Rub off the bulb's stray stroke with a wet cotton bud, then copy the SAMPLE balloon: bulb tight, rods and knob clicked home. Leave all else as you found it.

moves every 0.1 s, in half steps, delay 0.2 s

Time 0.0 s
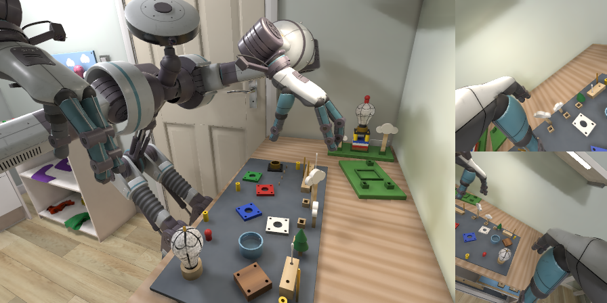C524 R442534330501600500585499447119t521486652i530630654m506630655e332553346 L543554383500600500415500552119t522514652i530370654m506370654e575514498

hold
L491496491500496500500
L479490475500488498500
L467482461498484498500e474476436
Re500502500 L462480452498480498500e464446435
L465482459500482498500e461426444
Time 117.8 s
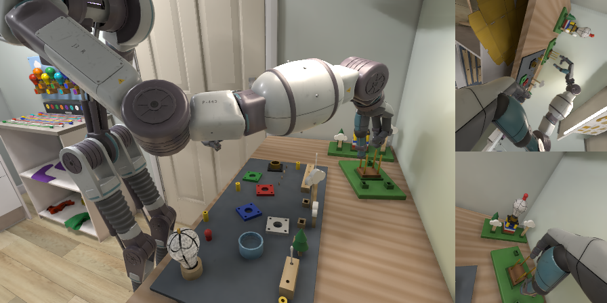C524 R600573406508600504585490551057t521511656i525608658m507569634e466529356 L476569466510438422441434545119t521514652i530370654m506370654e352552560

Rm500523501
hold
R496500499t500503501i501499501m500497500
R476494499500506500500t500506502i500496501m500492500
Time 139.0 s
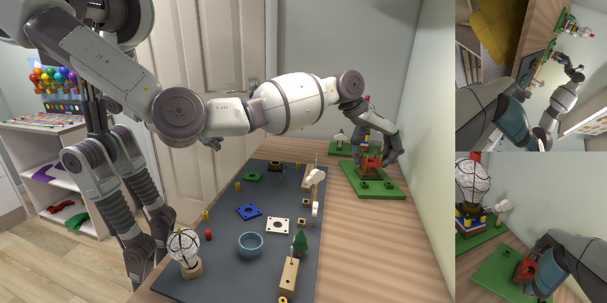C524 R605587410499600499598501483047t521523653i530591655m506591654e470535378 L476569466510438422441433545119t521514652i530370654m506370654e352552560

R500518500
hold
hold
hold
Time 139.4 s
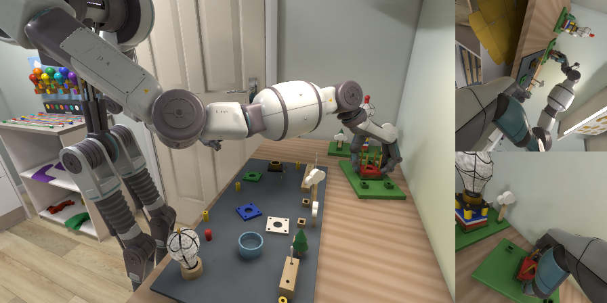C524 R605593410500600500598500483047t521523653i530591655m506591654e469537379 L476568466510438422441434545119t521514652i530370654m506370654e352552560

Rt500508499i500495499m500497499
Rt500503500i500498500m500499500
Rt500499500i500501500m500501500
hold
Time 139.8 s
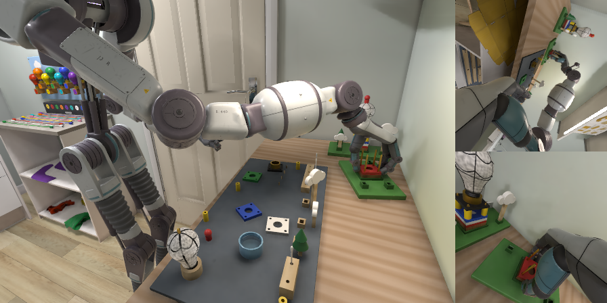C524 R605593410500600499598500483048t521523653i530591655m506591654e469537380 L476569466510438422441434545119t521514652i530370654m506370654e352552560

Rt500499500i500501500m500501500
Rt500499500i500501500m500501500
Rt500497500i500503500m500503500
Rt500494500i500508500m500507500
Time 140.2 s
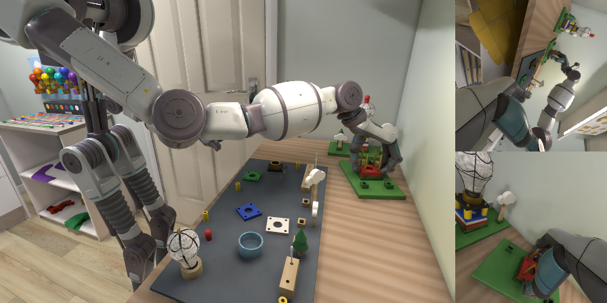C524 R605593410500600499598500483051t521521654i530592655m506592655e469537379 L476569466510438422441434545119t521514652i530370654m506370654e352552560

Rt500494500i500508500m500508500
hold
hold
Rt501500500
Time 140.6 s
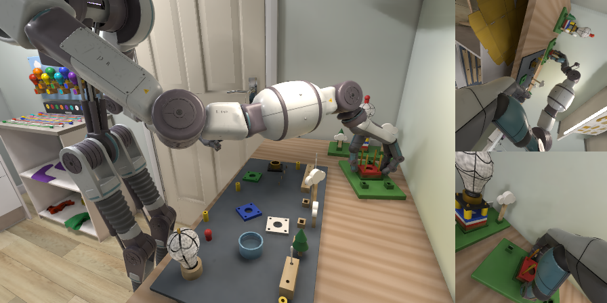C524 R605593410500600499598500483064t521515654i530600655m506600655e469537379 L476569466510438422441434545119t521514652i530370654m506370654e352552560

hold
hold
hold
hold
